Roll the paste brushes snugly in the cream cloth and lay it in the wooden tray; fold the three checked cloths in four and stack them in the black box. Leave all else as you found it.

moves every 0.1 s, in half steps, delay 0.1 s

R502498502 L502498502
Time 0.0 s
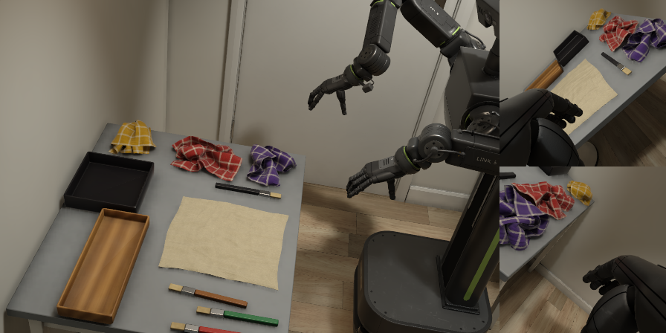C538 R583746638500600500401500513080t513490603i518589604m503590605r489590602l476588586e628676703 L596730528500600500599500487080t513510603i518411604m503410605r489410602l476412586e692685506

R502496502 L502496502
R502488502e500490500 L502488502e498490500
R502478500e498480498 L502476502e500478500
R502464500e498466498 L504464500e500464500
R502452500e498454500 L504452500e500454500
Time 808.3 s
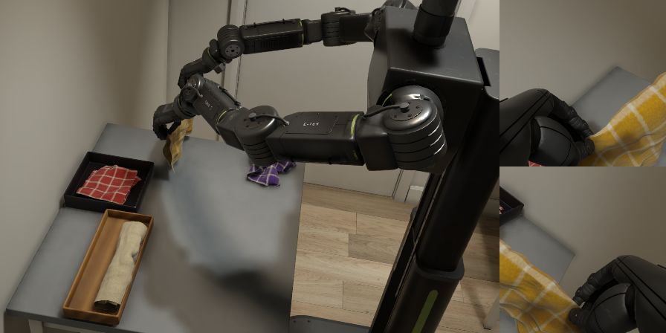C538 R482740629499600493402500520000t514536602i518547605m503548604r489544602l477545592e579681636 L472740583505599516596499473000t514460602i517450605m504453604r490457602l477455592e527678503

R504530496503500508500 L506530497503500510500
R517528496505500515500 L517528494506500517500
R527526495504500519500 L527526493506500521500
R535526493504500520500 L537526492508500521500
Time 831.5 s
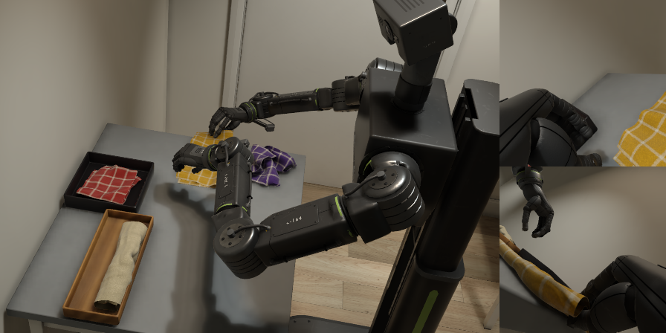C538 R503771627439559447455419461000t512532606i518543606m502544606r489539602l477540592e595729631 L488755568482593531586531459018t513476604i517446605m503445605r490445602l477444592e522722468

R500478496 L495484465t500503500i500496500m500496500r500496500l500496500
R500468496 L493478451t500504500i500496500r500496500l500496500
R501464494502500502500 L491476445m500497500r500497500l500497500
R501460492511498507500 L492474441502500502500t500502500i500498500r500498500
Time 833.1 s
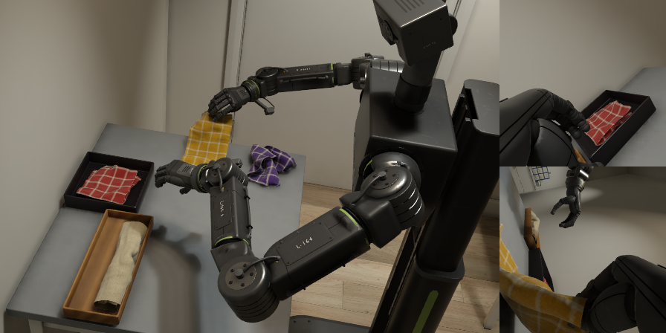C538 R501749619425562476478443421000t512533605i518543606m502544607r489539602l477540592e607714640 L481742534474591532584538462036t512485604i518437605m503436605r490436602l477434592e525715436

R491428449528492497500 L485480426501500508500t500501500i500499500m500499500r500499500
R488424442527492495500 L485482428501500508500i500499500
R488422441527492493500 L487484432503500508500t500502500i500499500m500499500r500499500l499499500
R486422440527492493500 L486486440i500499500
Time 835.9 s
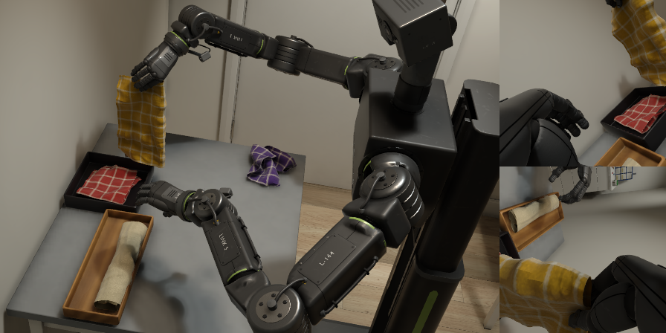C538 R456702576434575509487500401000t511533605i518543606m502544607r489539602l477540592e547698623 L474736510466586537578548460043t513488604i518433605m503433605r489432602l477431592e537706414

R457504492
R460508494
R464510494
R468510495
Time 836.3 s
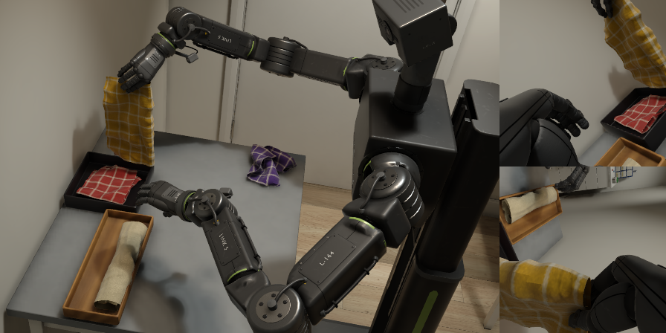C538 R448703574434575509487500401000t511533605i518543606m502544607r489539602l477540592e542697618 L474736510466586537578548460043t513488604i518433605m503433605r489432602l477431592e537706414

R474512497
R484508498
hold
hold
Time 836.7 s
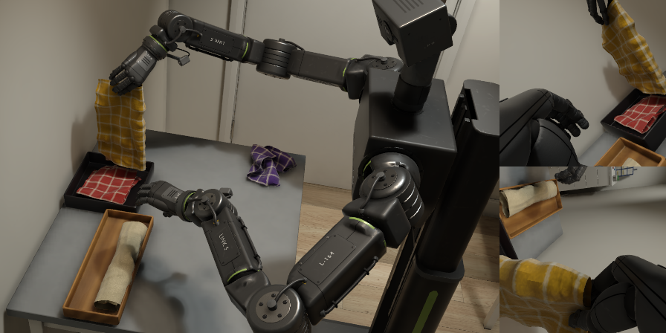C538 R443705574434575509487500401000t511533605i518543606m502544607r489539602l477540592e539697614 L474736509466586537578548460043t513488604i518433605m503433605r489432602l477431592e537706414

hold
hold
hold
hold
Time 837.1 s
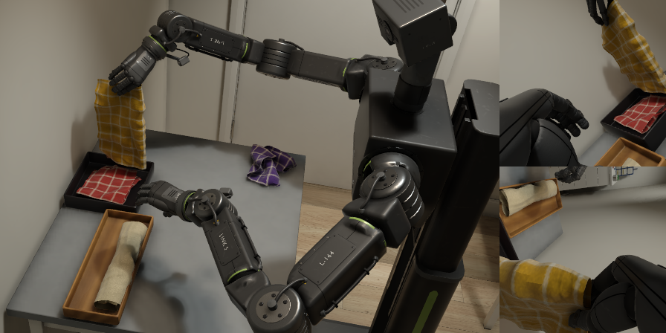C538 R443705574434574509487500401000t511533605i518543606m502544607r489539602l477540592e539697614 L474736509466586537578548460043t513488604i518433605m503433605r489432602l477431592e537706414

R502498502 L502500502
hold
hold
hold
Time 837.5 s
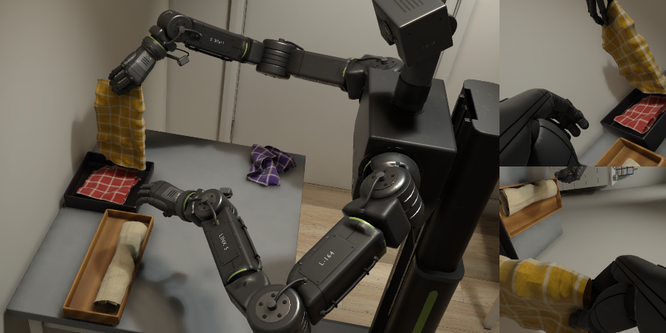C538 R443705574434574509487500401000t511533605i518543606m502544607r489539602l477540592e539697614 L474736510466586537578548460043t513488604i518433605m503433605r489432602l477431592e537706414

hold
hold
hold
hold
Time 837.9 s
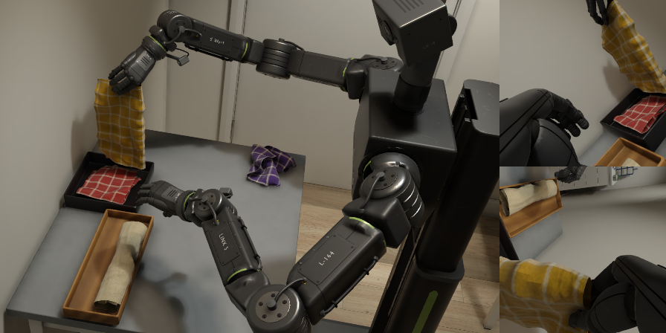C538 R443705574434574509487500401000t511533605i518543606m502544607r489539602l477540592e539697614 L474736510466586537578548460043t513488604i518433605m503433605r489432602l477431592e537706414

hold
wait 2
R502500502
R497500512
R492502521
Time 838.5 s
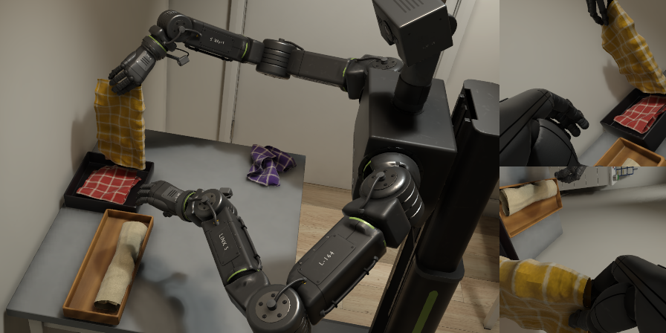C538 R443705574434574509487500401000t511533605i518543606m502544607r489539602l477540592e539697614 L474736510466586537578548460043t513488604i518433605m503433605r489432602l477431592e537706414

R487504525
R487508525
R488510521
R488510517
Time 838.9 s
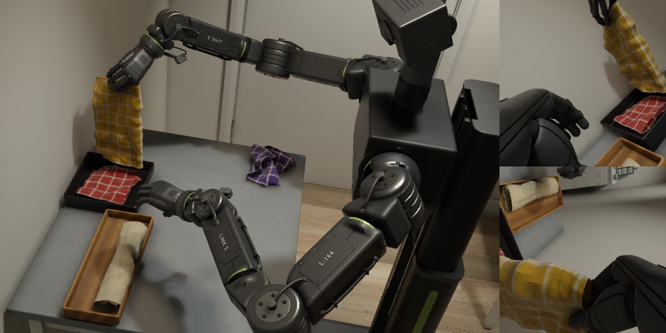C538 R441706577434574509487500401000t511533605i518543606m502544607r489539602l477540592e538696614 L474736510466586537578548460043t513488604i518433605m503433605r489432602l477431592e537706414

R491512511
R495512508
R498516500502500500500
R501518494504500500500
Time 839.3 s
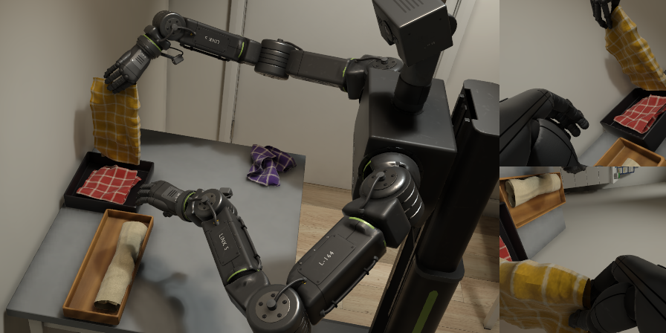C538 R439708579434574509487500401000t511533605i518543606m502544607r489539602l477540592e538696613 L474736510466586537578548460043t513488604i518433605m503433605r489432602l477431592e537706414

R500522484506500499500
R500524478506500499500
R499524472506500499500
R499526468506500499500
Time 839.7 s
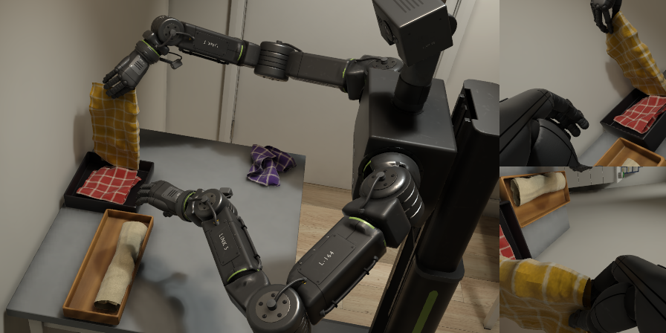C538 R438711578434574511487503401000t511533605i518543606m502544607r489539602l477540592e537697612 L474736510466586537578548460043t513488604i518433605m503433605r489432602l477431592e537706414

R499524466506500501500
R500526462506500501500
R498524458
R498524456504500500500
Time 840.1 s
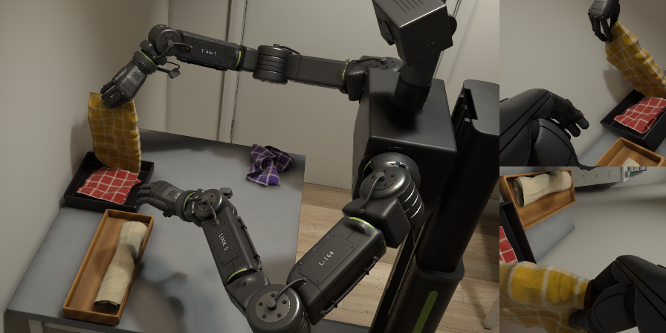C538 R438716573434574513487506401000t511533605i518543606m502545607r489539602l477540592e536699610 L474736510466586537578548460043t513488604i518433605m503433605r489432602l477431592e537706414

R499526454504500500500
R499528454
R499530454
R498532456
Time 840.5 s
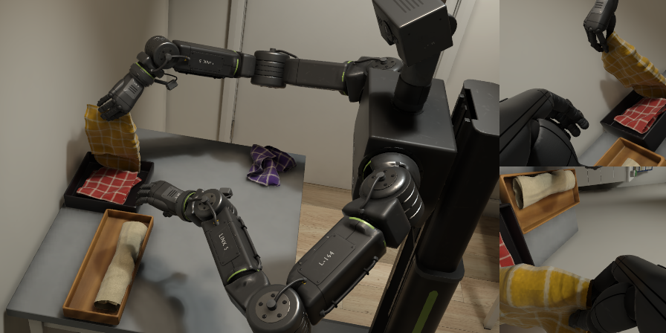C538 R437720566434574515487508401000t511533605i518543606m502545607r489539602l477540592e535700606 L474736510466586537578548460043t513488604i518433605m503433605r489432602l477431592e537706414

R498534456
R498536456498500500500
R498538456
R498538458
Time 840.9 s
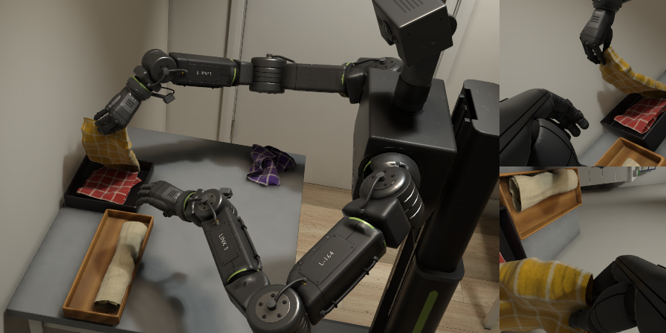C538 R436725558434574515487508401000t511533605i518543606m502545607r489539602l477540592e534703602 L474736510466586537578548460043t513488604i518433605m503433605r489432602l477431592e537706414

R500540460496500502500
R500540462494500501500
R502540462492500501500
R502540464492500501500
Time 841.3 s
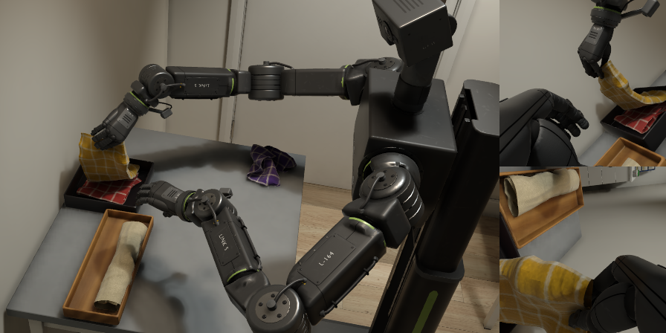C538 R436731553434574514487507401000t511533605i518543606m502545607r489539602l477540592e533706598 L474736510466586537578548460043t513488604i518433605m503433605r489432602l477431592e537706414

R501542466492500501500
R501538468492500501500
R502528476
hold
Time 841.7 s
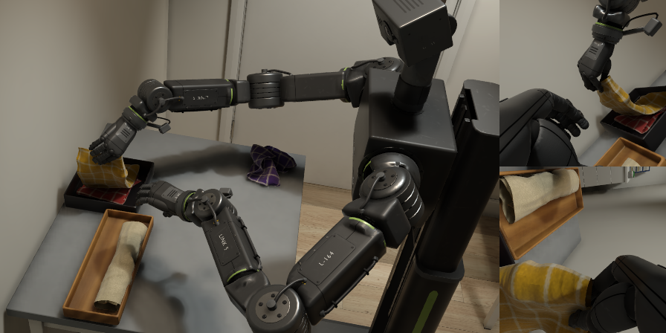C538 R435738546434575510487502401000t511533605i518543606m502545607r489539602l477540592e533709594 L474736510466586537578548460043t513488604i518433605m503433605r489432602l477431592e537706414

hold
hold
hold
hold
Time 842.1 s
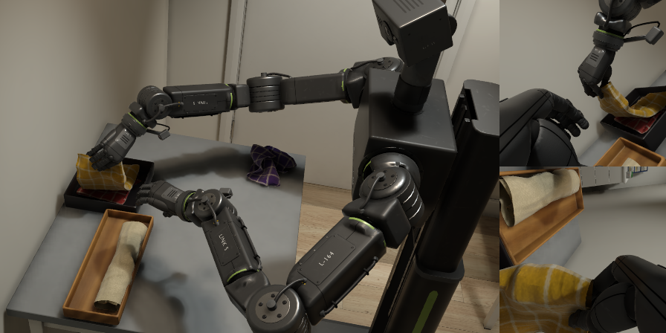C538 R435741544434575509487501401000t511533605i518543606m502545607r489539602l477540592e533710593 L474736510466586537578548460043t513488604i518433605m503433605r489432602l477431592e537706414

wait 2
R501500492504500500500
R500500484508500501500
R498502478510500499500
R498502476512500499500
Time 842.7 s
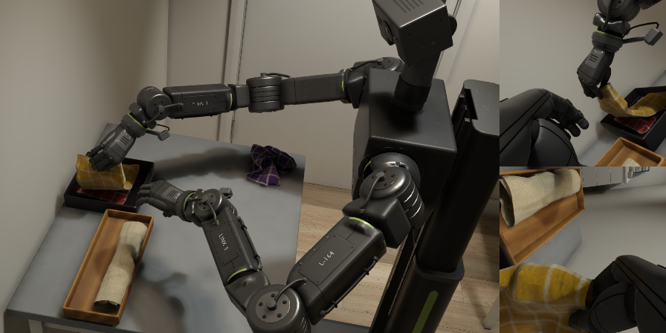C538 R435741543434574510487502401000t511533605i518543606m502545607r489539602l477540592e533710592 L474736510466586537578548460043t513488604i518433605m503433605r489432602l477431592e537706414

R499504474510500499500
R498504476508500499500
R498506476506500499500
R498506478506500499500
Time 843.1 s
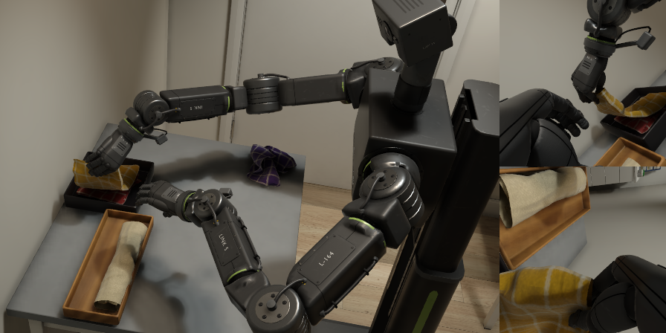C538 R434742539434574514487508401000t511533605i518543606m502545607r489539602l477540592e531709588 L474736510466586537578548460043t513488604i518433605m503433605r489432602l477431592e537706414

hold
hold
hold
hold
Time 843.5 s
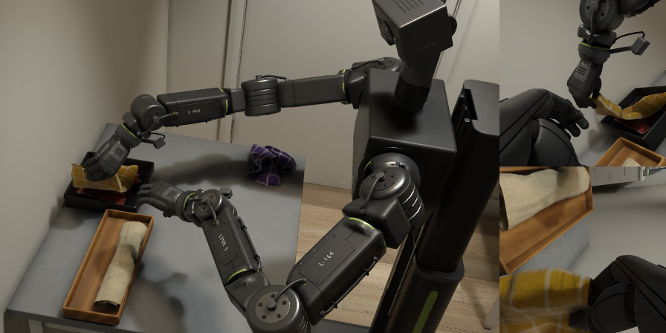C538 R434743536435574516488511401000t511533605i518543606m502545607r489539602l477540592e530708585 L474736510466586537578548460043t513488604i518433605m503433605r489432602l477431592e537706414

R504498500
hold
R504504504498500502500
R505510511492500501500
R506516521486500503500
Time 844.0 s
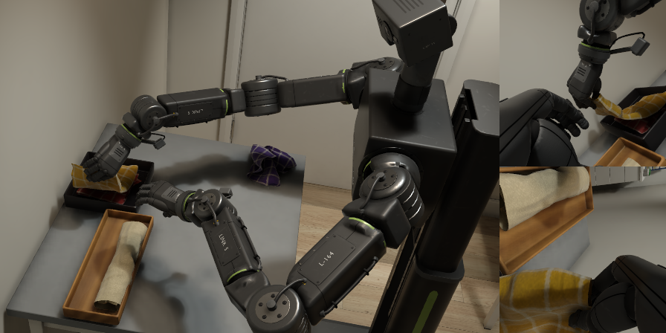C538 R434743536435574516487510401000t511533605i518543606m502545607r489539602l477540592e530708585 L474736510466586537578548460043t513488604i518433605m503433605r489432602l477431592e537706414

R507516529482500502500
R511514535480500504500
R512508543476500504500
R513506552472500503500
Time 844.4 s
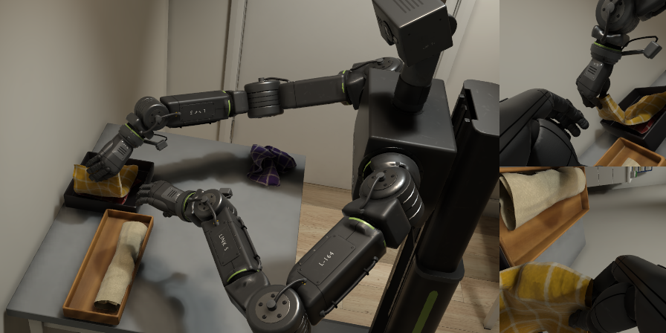C538 R435746540434574509487501401000t511533605i518543606m502545607r489539602l477540592e532711588 L474736510466586537578548460043t513488604i518433605m503433605r489432602l477431592e537706414

R512502558469500505500
R512502558469500505500
R511502555473500505500
R511504551476500504500
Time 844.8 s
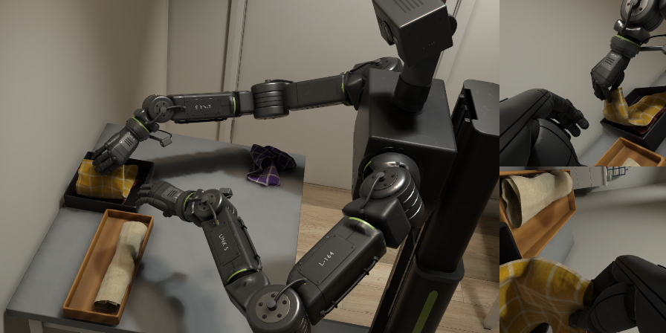C538 R436746548432573497488485402000t511533605i518543606m502544607r489539602l477540592e537716595 L474736510466586537578548460043t513488604i518433605m503433605r489432602l477431592e537706414

R509508547478500502500
R510510543480500502500
R508510541480500502500
R508514539480500504500
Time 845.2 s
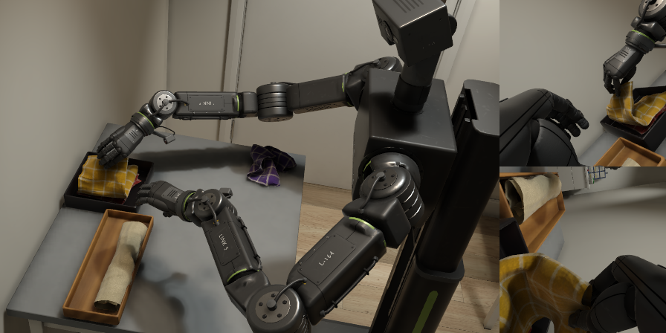C538 R437747555431572489488474404000t511533605i518543606m502544607r489539602l477540592e540720598 L474736510466586537578548460043t513488604i518433605m503433605r489432602l477431592e537706414

R508514539480500504500
R508518537481500504500
R509520535484502502500
R507522533484502502500
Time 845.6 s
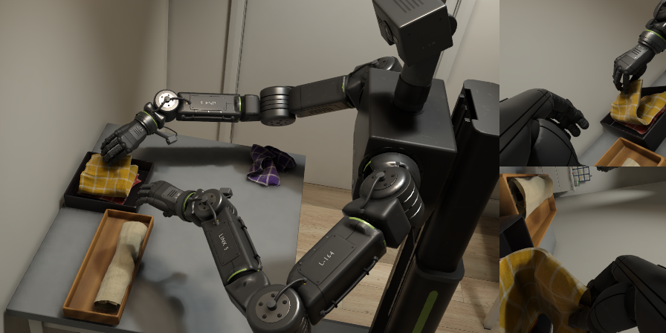C538 R438750561430569480489462408000t511533605i518543606m502544607r489539602l477540592e543723599 L474736510466586537578548460043t513488604i518433605m503433605r489432602l477431592e537706414

R507524531484500502500
R505524527484500502500
R506524521488500501500
R506524517492500501500
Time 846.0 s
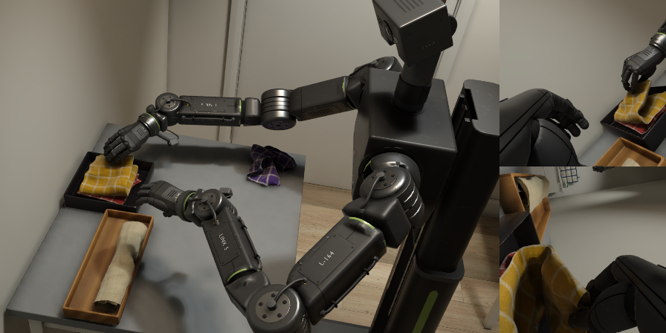C538 R438753565429566475489455411000t511533605i518543606m502544607r489539602l477540592e543725598 L474736510466586537578548460043t513488604i518433605m503433605r489432602l477431592e537706414

R505522515494500501500
R505518511494500501500
R503510506
hold
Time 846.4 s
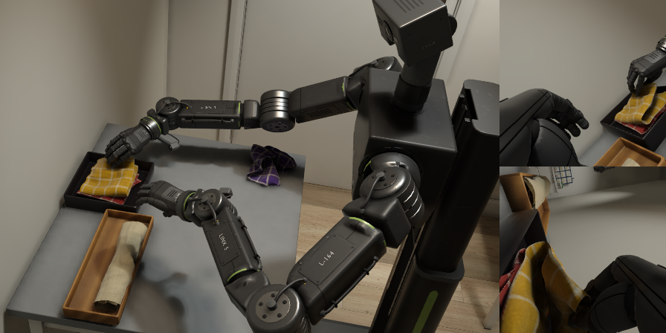C538 R439758568429565472489451414000t511533605i518543606m502544607r489539602l477540592e543725596 L474736510466586537578548460043t513488604i518433605m503433605r489432602l477431592e537706414

hold
hold
hold
L480500518498498496500t500501500i500499500m500499500r500499500l500499500e474494523
R504500500 L458500536497494490500t500502500
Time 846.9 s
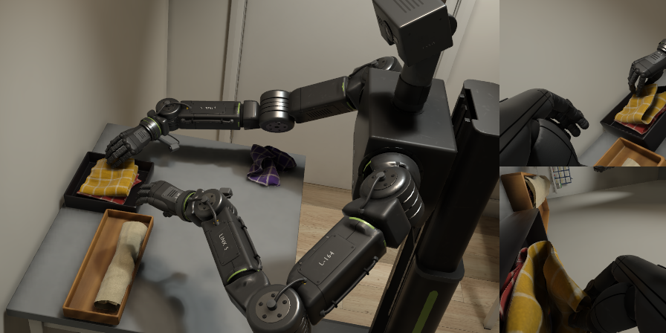C538 R439758568429564472489450414000t511533605i518543606m502544607r489539602l477540592e542725596 L474736510466586537578548460043t513488604i518433605m503433605r489432602l477430592e537706414

L441502550495492485500i500499500m500499500r500499500
R502502502 L436506558493492485500i500499500m500499500r500499500l500499500
R504500502 L436508560493492485500i500499500m500499500r500499500
R504500502 L438510560493492485500t500501500i500498500m500498500r500498500l500499500
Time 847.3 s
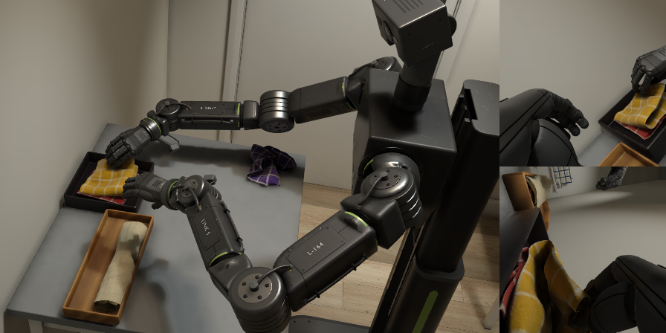C538 R439759568429564472489450414000t511533605i518543606m502544607r489539602l477540592e542725596 L465737517471590534583541461046t513490604i518432605m503431605r489431602l477429592e529705422

L442512561494490483500i500499500m500499500r500499500
R504500502 L444512561494490483500i500499500m500499500r500499500
L443514565494492483500e454486594
R504500500 L445518569493496485500t500501500l500499500e458484598
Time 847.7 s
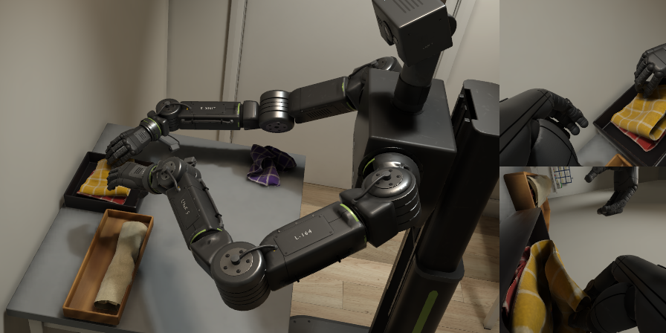C538 R439759569429564472489450414000t511533605i518543606m502544607r489539602l477540592e542725596 L456739525477593530587533464048t513491604i518430605m503430605r489430602l477428592e521705435

R504500500 L445522573493498485500
R504500500 L444526577493500485500
R504500502 L448532575493500485500
R504500502 L453534572493500485500i500499500m500499500r500499500
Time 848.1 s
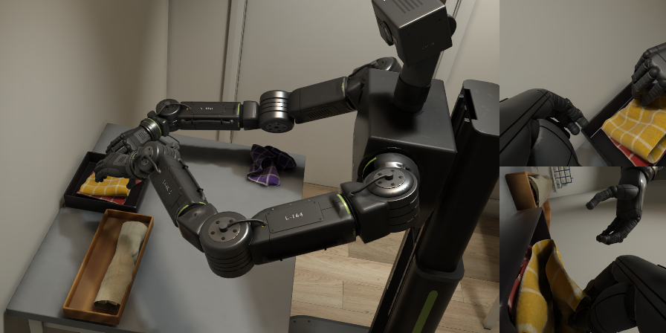C538 R439759569429564472489450414000t511533605i518543606m502544607r489539602l477540592e542725596 L446744538486596526591522464049t513491604i518430605m503430605r489430602l477427592e514702451

R504500500 L462536561493500485500
R504500500 L471534547495500485500
L481534532
L490532519
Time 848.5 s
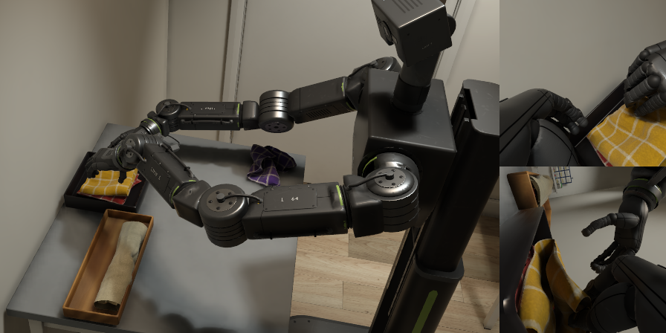C538 R439760569429564472489450414000t511533605i518543606m502544607r489539602l477540592e542725596 L440750547495597522592513463049t513491604i518429605m503429605r489429602l477427592e512702469

R504500498 L495532512
L497532508
L499534508
L499534506
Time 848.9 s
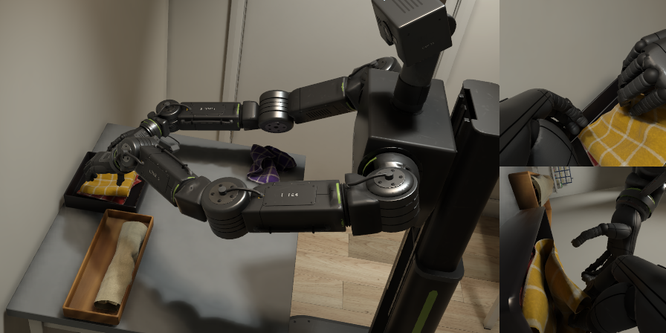C538 R439760569429564472489450414000t511533605i518543606m502544607r489539602l477540592e542725596 L438755549496597522592512463049t513491604i518429605m503429605r489429602l477427592e513703476

R504498500 L502532504
R504500500 L502532502
L502532500
L502532500
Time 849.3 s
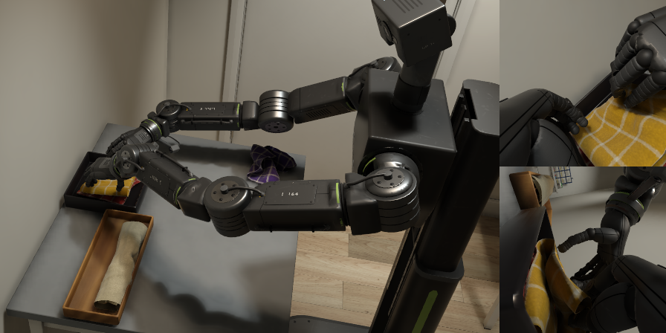C538 R439761570429564472489450414000t511533605i518543606m502544607r489539602l477540592e542725595 L438760551496597522592512463049t513491604i518429605m503429605r489429602l477427592e515706480

L502522498
hold
hold
hold
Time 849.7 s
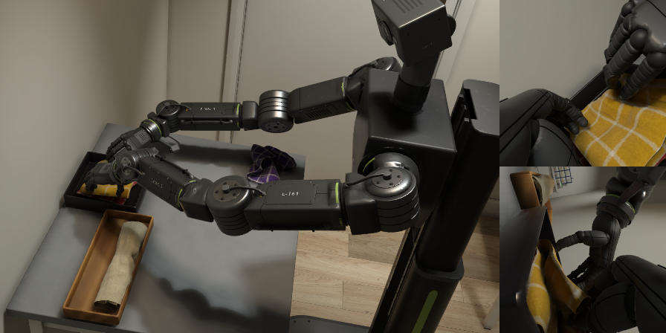C538 R439761570429564472489450414000t511533605i518543606m502544607r489539602l477540592e542725595 L438764551496597522592512463049t513491604i518429605m503429605r489429602l477427592e516707483

hold
hold
hold
R504496496
L506496497
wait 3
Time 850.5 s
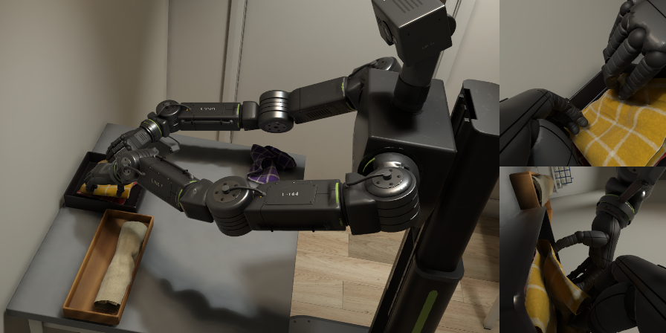C538 R439760569429564472489450414000t511533605i518543606m502544607r489539602l477540592e542725595 L438764551496597522592512463049t513491604i518429605m503429605r489429602l477427592e516708482

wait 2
L504500498
L504502498
L504504498
L504506498
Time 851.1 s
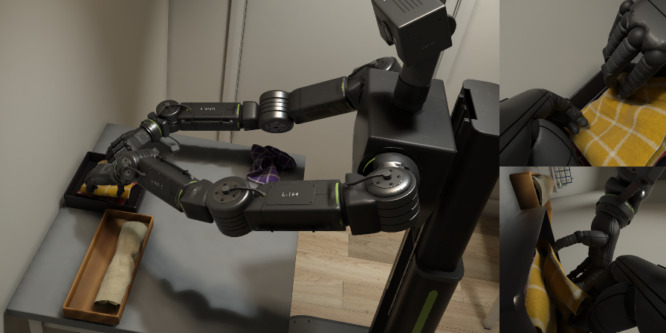C538 R439761569429564472489450414000t511533605i518543606m502544607r489539602l477540592e542725595 L438764551496597522592512463049t513491604i518429605m503429605r489429602l477427592e516708482

L504506500
L504506500
L504506500
L504506500
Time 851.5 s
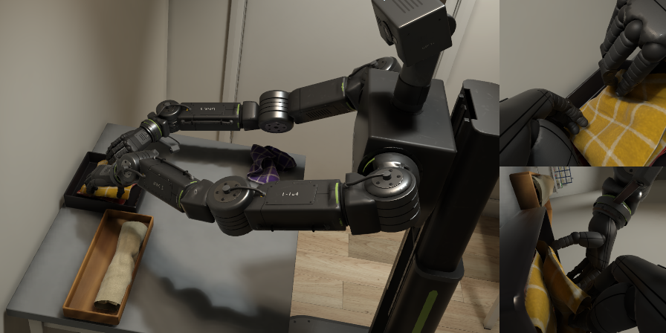C538 R439761569429564472489450414000t511533605i518543606m502544607r489539602l477540592e542725595 L438766551496597522592512463049t513491604i518429605m503429605r489429602l477427592e516708483

hold
L504504500
L504504498
L504506498
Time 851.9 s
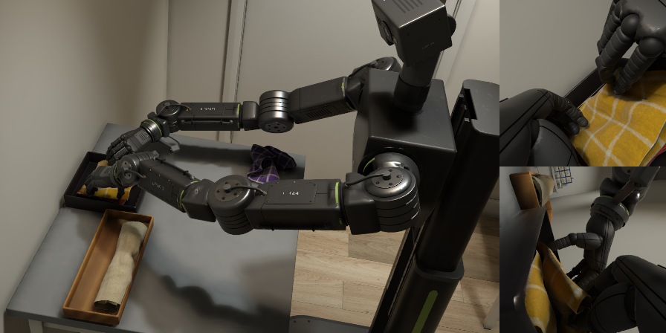C538 R439760569429564472489450414000t511533605i518543606m502544607r489539602l477540592e542725595 L438767551496597522592512463049t513491604i518429605m503429605r489429602l477427592e517709485

L504506498
L504504500
hold
L504500498
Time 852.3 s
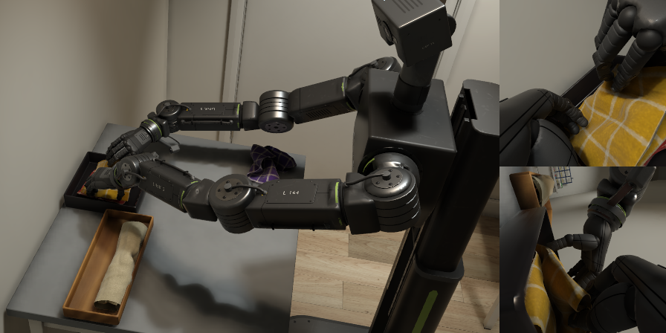C538 R439760569429564472489450414000t511533605i518543606m502544607r489539602l477540592e542725595 L438768551496597522592512463049t513491604i518429605m503429605r489429602l477427592e517709486

L504498498498500500500
hold
Lt500501501
L504498496
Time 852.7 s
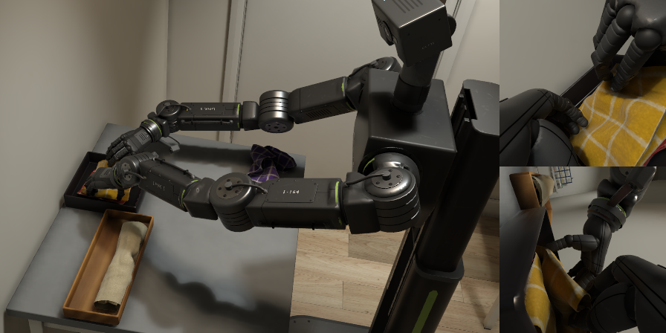C538 R439761569429564472489450414000t511533605i518543606m502544607r489539602l477540592e542725595 L438768552496598522592512463050t513492604i518429605m503429605r489429602l477427592e518709487

hold
Rt503519493i499490496m501493497r500502500l499502500
Rt502507497i500498499m501499498r500506500l499505500
Rt501499499i500506501m501503499r500507500l499509500
Rt501498499i499507500m501504498r500507500
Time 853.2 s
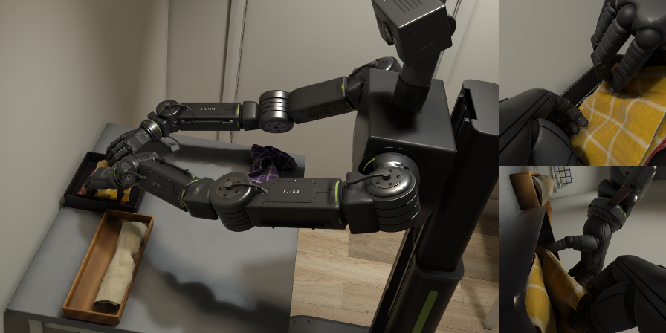C538 R439760569429564472489450414000t512533605i518544606m503545606r489542602l476543592e542725595 L438768552496598521592512463050t513492605i518429605m503429605r489429602l477427592e518709487

Ri499504499l500505500
Rl501502500 Lt500501499
Ri500499499
Rt500498500i500501500m500502501r500503500l500503500
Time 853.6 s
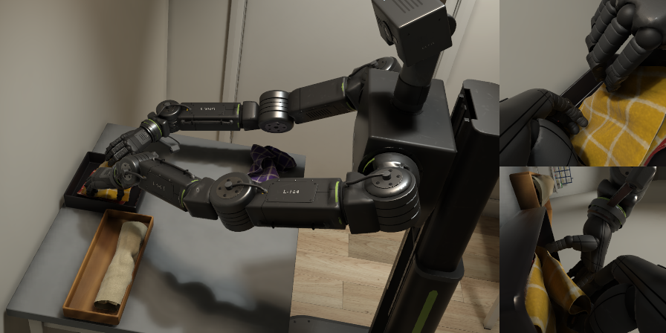C538 R439760569429564472489450414005t513531604i517549605m503548605r489548602l477550592e542725595 L438768551496598521592512463050t513492605i518429605m503429605r489429602l477427592e518709487

R504496498
Rt500496500i500503500m500503500r500504500l500504500
R504496498i500503500
R504496498m500502500
